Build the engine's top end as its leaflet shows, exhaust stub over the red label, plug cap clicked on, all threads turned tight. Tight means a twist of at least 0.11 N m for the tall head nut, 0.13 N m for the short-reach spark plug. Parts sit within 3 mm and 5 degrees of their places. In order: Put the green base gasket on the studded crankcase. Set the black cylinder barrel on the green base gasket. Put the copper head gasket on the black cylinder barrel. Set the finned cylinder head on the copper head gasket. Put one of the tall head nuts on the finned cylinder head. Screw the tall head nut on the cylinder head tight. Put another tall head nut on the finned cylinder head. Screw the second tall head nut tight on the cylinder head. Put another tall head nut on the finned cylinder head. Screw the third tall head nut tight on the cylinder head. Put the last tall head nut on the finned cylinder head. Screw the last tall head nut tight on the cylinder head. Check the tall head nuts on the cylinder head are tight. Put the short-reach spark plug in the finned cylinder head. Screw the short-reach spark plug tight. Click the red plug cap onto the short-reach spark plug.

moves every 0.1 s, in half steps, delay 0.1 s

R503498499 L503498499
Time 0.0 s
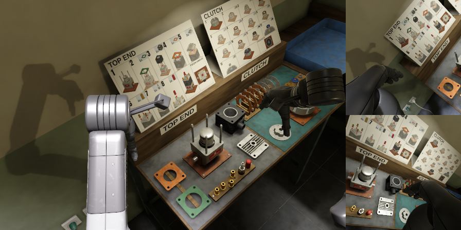C546 R558649381500600500469500595096t515488623i521606624m504606625r487607622l472604602e645609356 L457628355500600500531500405096t515512623i521394624m504394625r487393622l472396602e466619265

R503494499 L504492497
R504484497e499502513 L505482496e503484495
R505468496502500501500e498496520 L505466496502500501500e507466492
R505454496e497486521 L505454496e509450489
R505446496e494476515 L505446496e510444494
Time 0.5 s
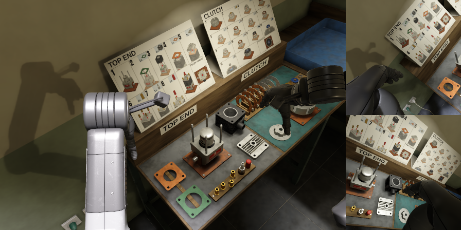C546 R558646381500600500469500595096t515488623i521606624m504606625r487607622l472604602e645609357 L457625355500600500531500405096t515512623i521394624m504394625r487393622l472396602e466616264

R502438497e491470511 L504436497e514438499
R503442499e492468507 L503440499e512440500
R502448501e495466504 L502446501e508444498
R502454501e496464503 L502454501e504450497
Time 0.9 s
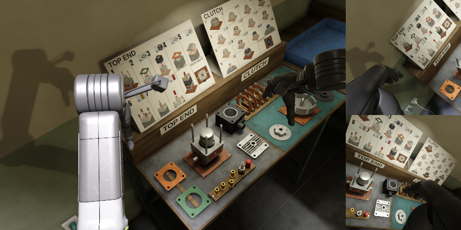C546 R558635381500600501469499595096t515488623i521606624m504606625r487607622l472604602e644604359 L457614354500600501531501405096t515512623i521394624m504394625r487393622l472396602e469605264

R502452501e496464503 L502452501e505448498
R502452501e496464503 L502452501e505448498
R503454502e496464503 L504452500e505450498
R503456499e496464503 L504454500e503452499
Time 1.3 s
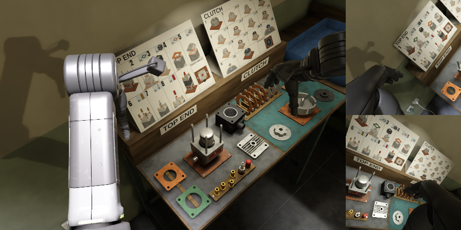C546 R558626381500600501469499595096t515488623i521606624m504606625r487607622l472604602e643597360 L457605355500600501531501405096t515512623i521394624m504394625r487393622l472396602e470595263

R503456499e496464503 L502454501e503452499
R502456501e495464504 L502456501e502452501
R502456501e495464504 L502454501e502452501
R502456501e497464505 L503454502e502452501
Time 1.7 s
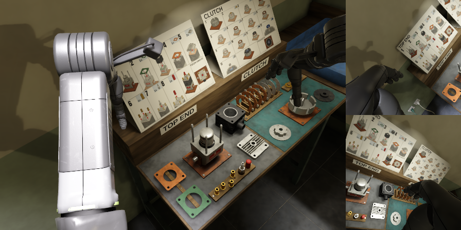C546 R558618381500600501469499595096t515488623i521606624m504606625r487607622l472604602e643590360 L457597355500600501531501405096t515512623i521394624m504394625r487393622l472396602e471585263

R502454501e496466507 L503452502e501452503
R503454502e495468509 L502456501e499454502
R504460500e496470511 L503460499e497456498
R503474499498500499500e496478511 L503472499e495466497
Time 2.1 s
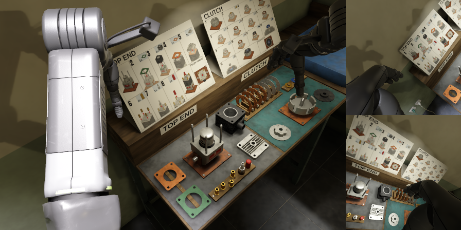C546 R557609381500600500469500595096t515488623i521606624m504606625r487607622l472604602e642584362 L457589355500600501531501405096t515512623i521394624m504394625r487393622l472396602e471577263

R503488499e497492510 L503486499498500499500e497482498
Re497502505
hold
hold
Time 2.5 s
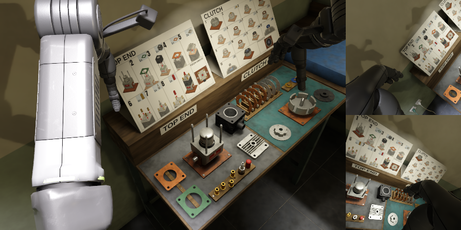C546 R557606382500600500469501595096t515488623i521606624m504606625r487607622l472604602e641582364 L456586356500600500532500405096t515512623i521394624m504394625r487393622l472396602e470572263

hold
hold
B503499503
B511496512
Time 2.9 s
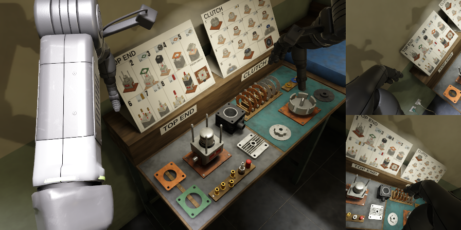C546 R558606381500600500469500595096t515488623i521606624m504606625r487607622l472604602e641582363 L457586355501600500531500405096t515512623i521394624m504394625r487393622l472396602e470572263

B524493524
R502500508 B536489537
L501502517 B546487547
B553485554
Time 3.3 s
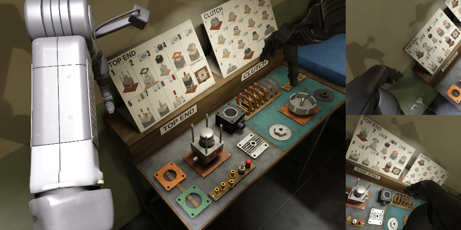C546 R551605386500600501463500593096t515488623i521606624m504606625r487607622l472604602e636582376 L452585354500600501537500407096t515512623i521394624m504394625r487393622l472396602e471572265

B557484557
B557484558
B553485554
B547487549
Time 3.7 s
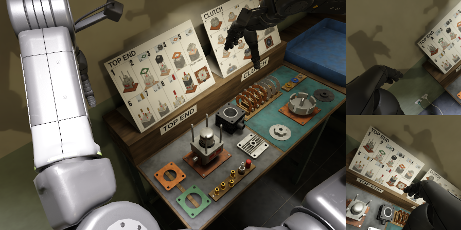C546 R532606406500600499449501586096t515488623i521606624m504606625r487607622l472604602e617582406 L439586359500600500551499414096t515512623i521394624m504394625r487393622l472396602e473572270

B538490539
B526493527
B514496514
hold
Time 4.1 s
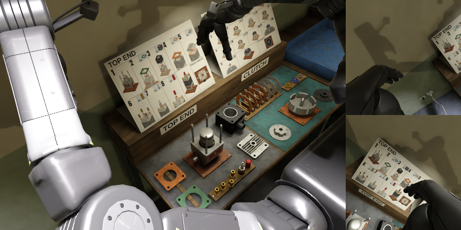C546 R515606416501600500439501579096t515488623i521606624m504606625r487607622l472604602e601581425 L429586358501600500561499421096t515512623i521394624m504394625r487393622l472396602e473572274

hold
hold
hold
hold
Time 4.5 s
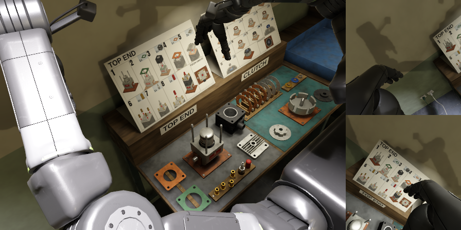C546 R516605414500600500438500579096t515488623i521606624m504606625r487607622l472604602e600581426 L429585355500600500562500421096t515512623i521394624m504394625r487393622l472396602e473572274

hold
hold
hold
hold
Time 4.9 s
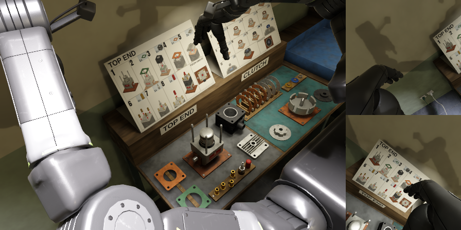C546 R515606416501600500438501579096t515488623i521606624m504606625r487607622l472604602e600582427 L428586357501600500562499421096t515512623i521394624m504394625r487393622l472396602e473572275

hold
hold
E498504
E488524
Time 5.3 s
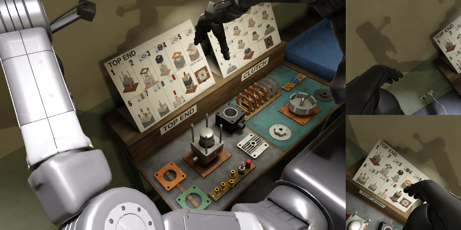C546 R515606415500600500438500579096t515488623i521606624m504606625r487607622l472604602e600582427 L429585356501600500562500421096t515512623i521394624m504394625r487393622l472396602e473572275

E473552
E461575
E459579
E470560
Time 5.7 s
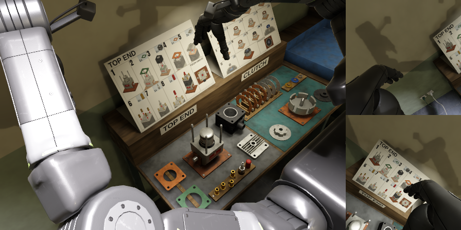C546 R515606415501600500438501579096t515488623i521606624m504606625r487607622l472604602e600582427 L429586357501600500562500421096t515512623i521394624m504394625r487393622l472396602e473572275

hold
hold
hold
hold
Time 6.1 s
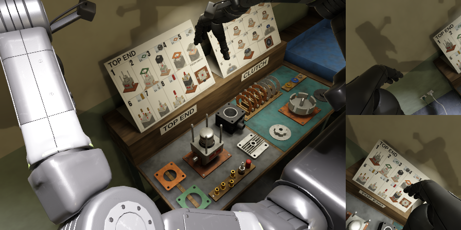C546 R515606415500600500438500579096t515488623i521606624m504606625r487607622l472604602e600582427 L429585357501600500562500421096t515512623i521394624m504394625r487393622l472396602e473572275

hold
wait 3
Ri501500500m501500500r500484501l500495502
Ri502500500r500456492l502471507
Ri502500500m502500500r502438465l506442491
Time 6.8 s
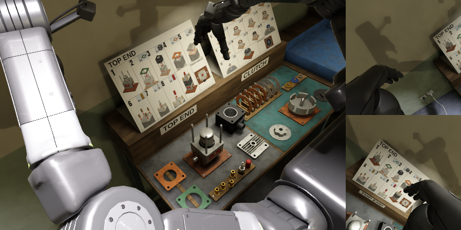C546 R515606415500600500438500579096t515488623i522605624m504606625r487596623l472600604e600582427 L429586357501600500562500421096t515512623i521394624m504394625r487393622l472396602e473572275

Rr503453448l507442463
Rr502479458l505468455
Rl501493467
Rl500500490
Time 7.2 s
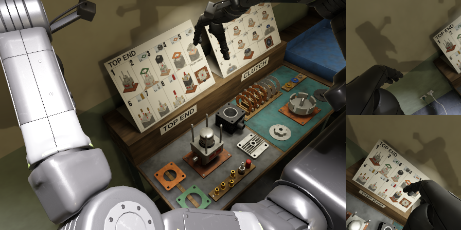C546 R515606415500600500438500579096t515488623i523606624m506606625r490539571l479538568e600582427 L429586357501600500562500421096t515512623i521394624m504394625r487393622l472396602e473572275

Rr500500498l501500498
R504500498r500500498l501500498
R504502495496500502500l501500498
R501508488489498504500r500500498l500500498
R499512482481496505500r500501499l500501499e507508508
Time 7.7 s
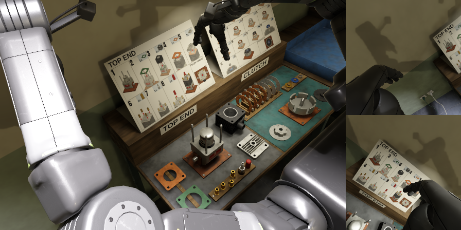C546 R515606415500600499438501579096t515488623i523606624m506606625r490539568l479538561e600582427 L429586357501600500562500421096t515512623i521394624m504394625r487393622l472396602e473572275

R498518473472496506500r500501499e510510510
R499520466465496508500e513514513
R499520456457496512500e515522517
R498518448449496513500e518526519
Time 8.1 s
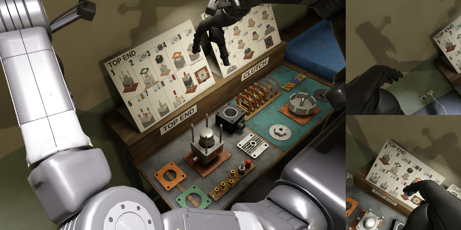C546 R514610410497599483436511576096t515488623i523606624m506606625r490540567l479539560e601584429 L429585357501600500562500421096t515512623i521394624m504394625r487393622l472396602e473572275

R500512442442498513500e522528520
R502506433432500513500e524530521
R506494431425504515500e530534523
R507480429416508513500e531538525
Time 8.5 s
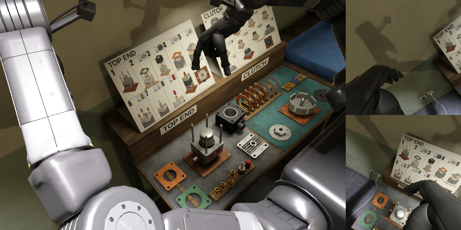C546 R513612398489585449433532568096t515488623i523606624m506606625r490540567l479539560e605589432 L429586357501600500562500421096t515512623i521394624m504394625r487393622l472396602e473572275

R511464435409512513500e534542524
R510448445401516509500e537546524
R511432460395520504500e541548522
R512418479389524502500e541548519
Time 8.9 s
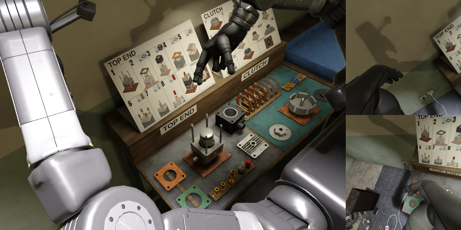C546 R513605384479543412434560545096t515488623i523606624m506606625r490540567l479539560e612596437 L429586357501600500562500421096t515512623i521394624m504394625r487393622l472396602e473572275

R510410503383528497500e545550517
R509408530379530492500e550554517
R508414562376532487500e551552512
R507428592374534483500e554554509
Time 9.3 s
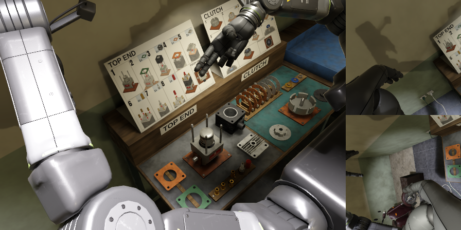C546 R514586383462474411440580502096t515488623i523606624m506606625r490540567l479539560e620605440 L429585357501600500562500421096t515512623i521394624m504394625r487393622l472396602e473572275

R506446619370536477500e558550504
R506474639370536474500e557550502
R508506651371536470500e558544497
R514540658369536466500e558546494
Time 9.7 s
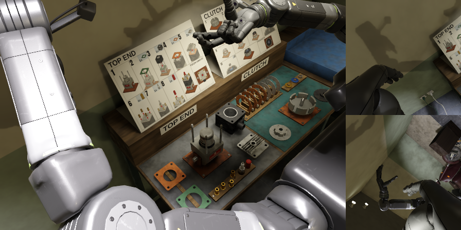C546 R513574405440427467445568451096t515488623i523606624m506606625r490540567l479539560e631614441 L429585357501600500562500421096t515512623i521394624m504394625r487393622l472396602e473572275

R522572654370536465500
R529604642373536461500
R539630622378536461500e558536484
R549650599381536458500e555532482
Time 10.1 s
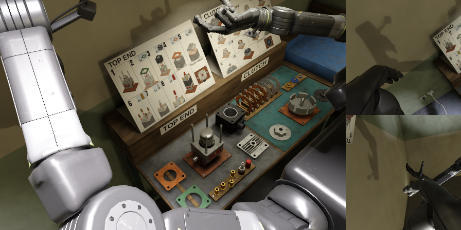C546 R516586437425448541441525424096t515488623i523606624m506606625r490540567l479539560e642622440 L429585357501600500562500421096t515512623i521394624m504394625r487393622l472396602e473572275

R559664571385534456500e552528482
R567666545389532456500e552518479
R576668519395530456500e548518477
R582656493402528456500
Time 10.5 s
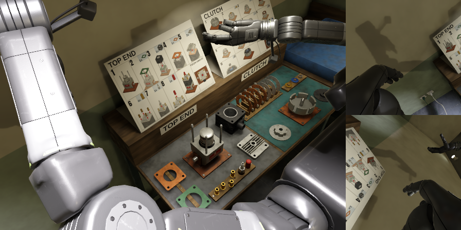C546 R526619454433515573426488434096t515488623i523606624m506606625r490540567l479539560e652628436 L429585357500600500562500421096t515512623i521394624m504394625r487393622l472396602e473572275

R586642471411526455500
R586628455418524456500
R586612445424522458500
R581594439431520461500
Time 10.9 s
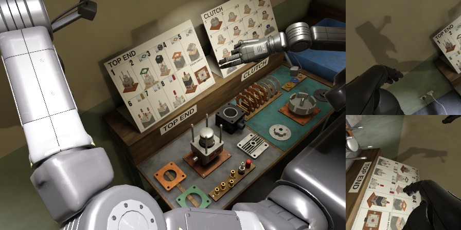C546 R543650450458572556411479460096t515488623i523606624m506606625r490540567l479539560e661630432 L429585357500600500562500421096t515512623i521394624m504394625r487393622l472396602e473572275

R577574438439518465500
R569560437447514467500
R561546441455512470500
R552534449463508476500
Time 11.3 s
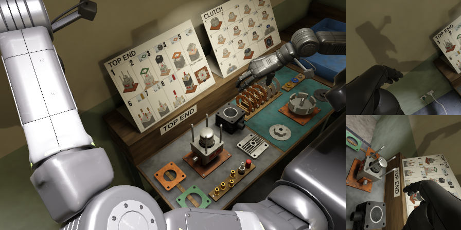C546 R559667437483596524403488478096t515488623i523606624m506606625r490540567l479539560e667630428 L429585357500600500562500421096t515512623i521394624m504394625r487393622l472396602e473572275

R543524458469508481500
R532516469477504484500
R520508478486504489500
R510502490492502494500
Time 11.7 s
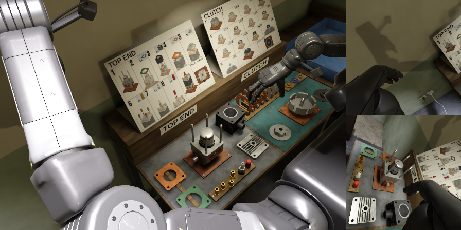C546 R568672428497600503401498485096t515488623i523606624m506606625r490540567l479539560e669630425 L429585357500600500562500421096t515512623i521394624m504394625r487393622l472396602e473572275

R504500495
hold
hold
hold
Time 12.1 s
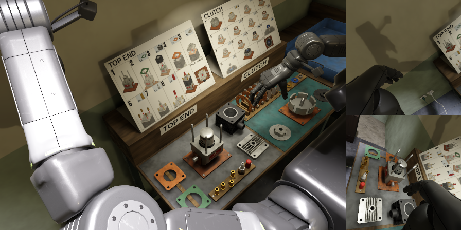C546 R569673427500600500401500486096t515488623i523606624m506606625r490540567l479539560e670630425 L429585357500600500562500421096t515512623i521394624m504394625r487393622l472396602e473572275

L498500493499500502500
L491506483498502503500
L483512469498504506500e500504474
R500498500e500506500 L476518459497504508500e503508464
L472524448494506511500e505512455
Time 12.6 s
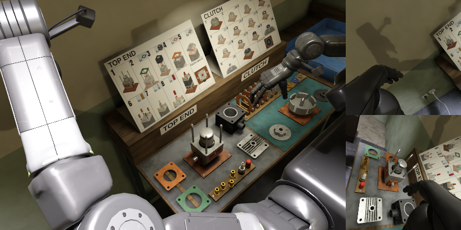C546 R569673427500600500401500486096t515488623i523606624m506606625r490540567l479539560e670630425 L427587353498600499560500420096t515512623i521394624m504394625r487393622l472396602e473573273

L468534437493508512500e504520450
L466544430492512514500e503528441
L465558424490516513500e504536437
L468572424489520514500e501544434
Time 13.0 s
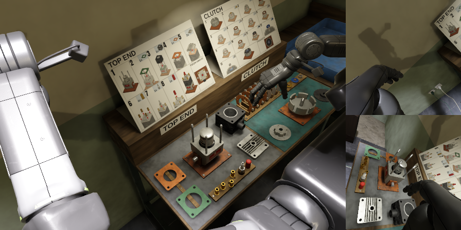C546 R569673427500600500401500486096t515488623i523606624m506606625r490540567l479539560e670631425 L421594341490599494556501417096t515512623i521394624m504394625r487393622l472396602e473576263

L471586427489522511500e501552434
L479598436490524510500e499558436
L488612447491528505500e494568442
L500626462492530501500e491578447
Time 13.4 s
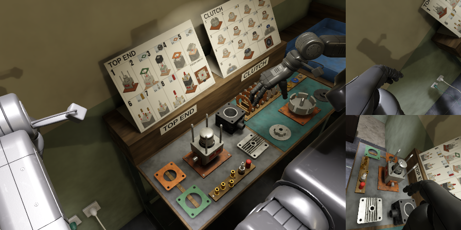C546 R569673427500600500401500486096t515488623i523606624m506606625r490540567l479539560e670631425 L415611328481598490543499410096t515512623i521394624m504394625r487393622l472396602e474586251

L510634477492532497500e486582459
L524644496496532492500e485586468
L540646514497534488500
L558646530500536484500e476592492
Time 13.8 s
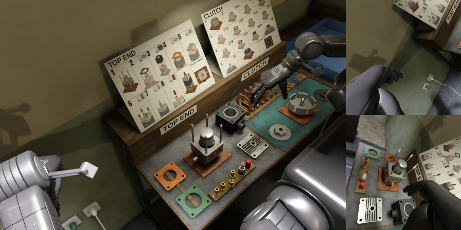C546 R569673426500600500401500486096t515488623i523606624m506606625r490540567l479539560e670631425 L418637324482598491523495403096t515512623i521394624m504394625r487393622l472396602e471601242

L574638545499538482500e472588506
L588630559500540480500e469586517
L601620569502544481500e467580525
L612604575502546484500
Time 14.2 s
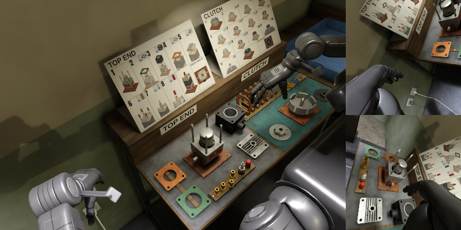C546 R569673426500600500401500486096t515488623i523606624m506606625r490540567l479539560e670631425 L432663333491599494497494400096t515512623i521394624m504394625r487393622l472396602e467618242

L617588574503548487500
L624576572504550488500e469566549
L625562565505548491500e471540553
L622548558505548494500e474530553
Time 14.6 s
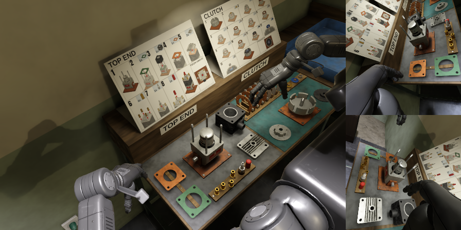C546 R569673427500600500401500486096t515488623i523606624m506606625r490540567l479539560e670631425 L455680347499600498465497406096t515512623i521394624m504394625r487393622l472396602e461633250

L618540547504546495500e475528554
L608532537504544495500e478522554
L596524527502538497500e482518549
L586520519501534498500e483510548
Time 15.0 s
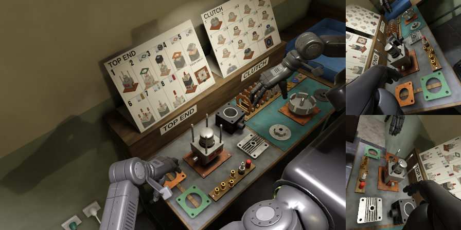C546 R569673427500600500401500486096t515488623i523606624m506606625r490540567l479539560e669631425 L477687355501600500439501421096t515512623i521394624m504394625r487393622l472396602e456638260

L576516514503530500500e488512539
L559512508503526500500e490504533
L546508503501520498500e493504525
L532504502500514500500e494502521
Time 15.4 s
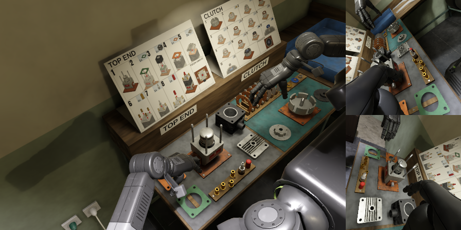C546 R569673427500600500401500486096t515488623i523606624m506606625r490540567l479539560e669631425 L490691358501600501425502434096t515512623i521394624m504394625r487393622l472396602e453640268

L520502500500508500500e496500512
hold
L501500498
hold
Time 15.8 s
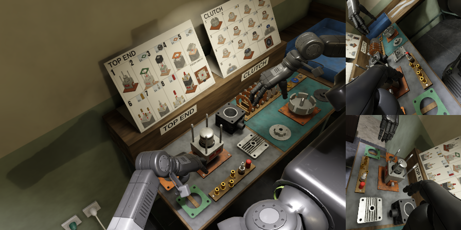C546 R569673427500600500401500486096t515488623i523606624m506606625r490540567l479539560e669631425 L494691358501600501422501438096t515512623i521394624m504394625r487393622l472396602e452640271

hold
Ll500509505
Ll497513506
Ll496514506
Ll497515505
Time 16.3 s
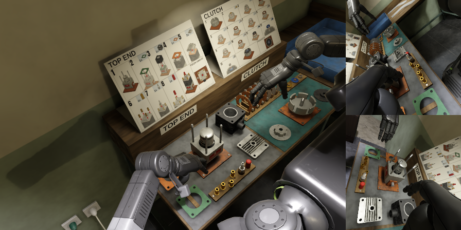C546 R569673427500600500401500486096t515488623i523606624m506606625r490540567l479539560e669631425 L493691358501600501422502438096t515512623i521394624m504394625r487393622l470406607e452640271

Ll498515503
Ll499515502
Ll500515501
Ll502514500
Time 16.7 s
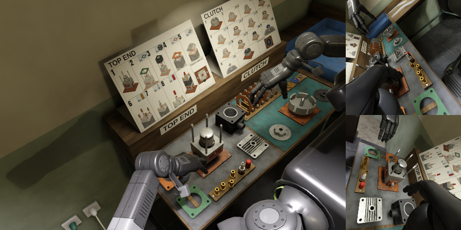C546 R569673427500600500401500486096t515488623i523606624m506606625r490540567l479539560e669631425 L493691358501600501422502438096t515512623i521394624m504394625r487393622l467425611e452640271

Ll504513499
hold
Ll503506498
Ll502504498
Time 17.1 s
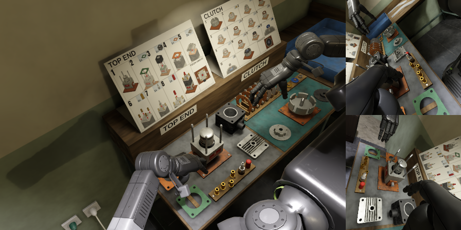C546 R569673427500600500401500486096t515488623i523606624m506606625r490540567l479539560e669631425 L493691358501600501422502438096t515512623i521394624m504394625r487393622l471440611e452640271

hold
L501506498
L501518498
L500544500
L500574500
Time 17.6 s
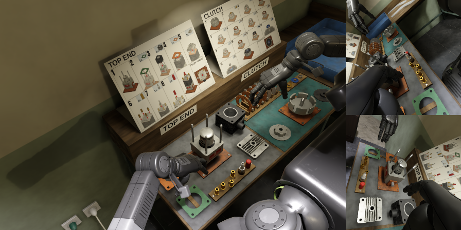C546 R569673427500600500401500486096t515488623i523606624m506606625r490540567l479539560e669631425 L494693358501600501422502438096t515512623i521394624m504394625r487393622l472443609e453641271

L498598499500502500500
L501606498
L500594500
L500568500
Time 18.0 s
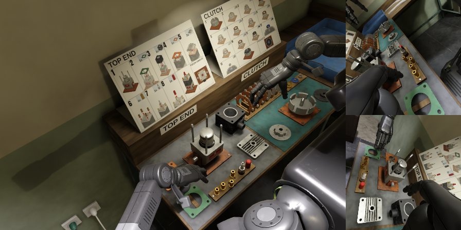C546 R569673427500600500401500486096t515488623i523606624m506606625r490540567l479539560e669631425 L493709358501600501421502438096t515512623i521394624m504394625r487393622l472443609e453646272

L498540499
hold
L501502498
hold
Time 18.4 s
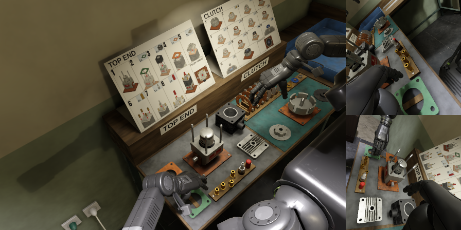C546 R569673427500600500401500486096t515488623i523606624m506606625r490540567l479539560e669631425 L493719358501600501421502438096t515512623i521394624m504394625r487393622l472443609e454650273

hold
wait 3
L500496500
hold
hold
